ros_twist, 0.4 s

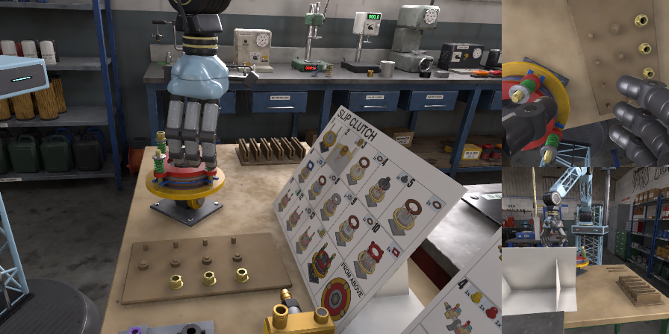R 728 16 1056, -1 0 -100, 14 -99 -1, 59, tips 0 -42 176, 30 40 178, 0 40 178, -30 40 178. Base. Camera 990 -571 1308, -24 88 -41, 96 28 4

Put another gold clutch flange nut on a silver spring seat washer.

twist: {linear: {x: 0.163, y: -0.136, z: -0.154}, angular: {x: 0.01, y: -0.01, z: 1.21}}
gripper: {position: 0.060}
thumb: {thumb_x: 0.000, thumb_y: 0.000, thumb_z: 0.000}
index: {index_x: 0.000, index_y: 0.000, index_z: 0.000}
middle: {middle_x: 0.000, middle_y: 0.000, middle_z: 0.000}
ring: {ring_x: 0.000, ring_y: 0.000, ring_z: 0.000}
cmd_vel: {linear: {x: 0.000, y: 0.000}, angular: {z: 0.000}}
